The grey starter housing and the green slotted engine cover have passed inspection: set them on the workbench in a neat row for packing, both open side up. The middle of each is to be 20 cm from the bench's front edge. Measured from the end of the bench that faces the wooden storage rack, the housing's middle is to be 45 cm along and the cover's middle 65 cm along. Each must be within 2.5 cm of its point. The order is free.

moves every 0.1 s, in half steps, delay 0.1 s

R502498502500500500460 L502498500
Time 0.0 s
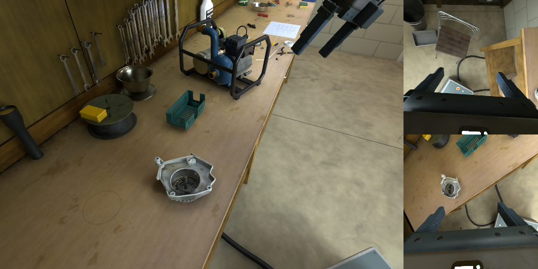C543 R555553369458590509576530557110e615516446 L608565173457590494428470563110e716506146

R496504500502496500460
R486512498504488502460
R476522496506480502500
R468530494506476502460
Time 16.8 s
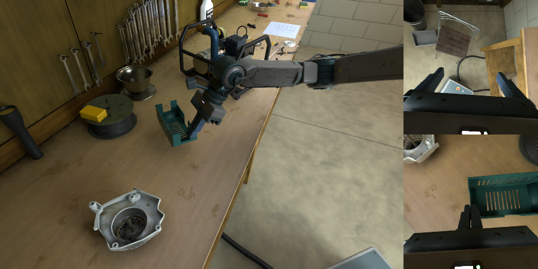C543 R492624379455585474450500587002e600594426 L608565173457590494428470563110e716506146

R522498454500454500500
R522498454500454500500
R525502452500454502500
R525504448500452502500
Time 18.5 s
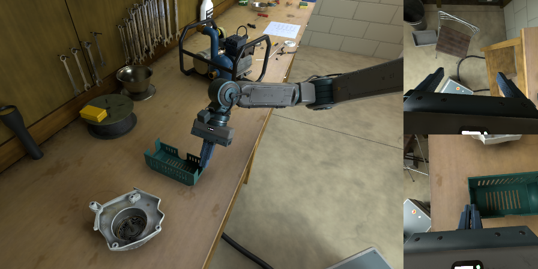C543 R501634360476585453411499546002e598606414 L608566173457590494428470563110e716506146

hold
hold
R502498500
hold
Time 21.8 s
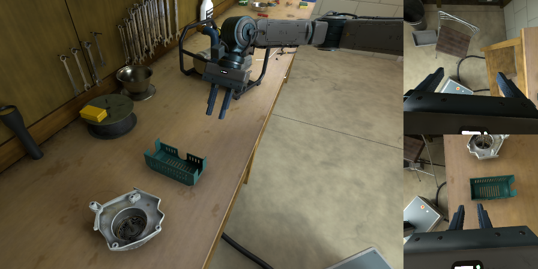C543 R508599374475585454411499546026e601566440 L608565173457590494428470563110e716506146

hold
hold
hold
hold
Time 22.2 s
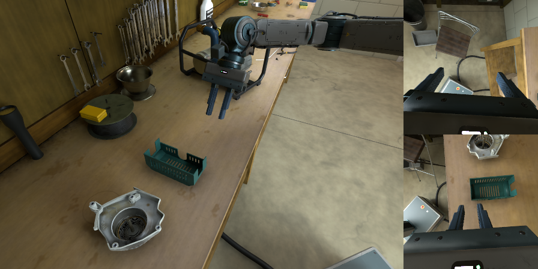C543 R508599374475585453411499546026e601566440 L608565173457590494428470563110e716506146

done
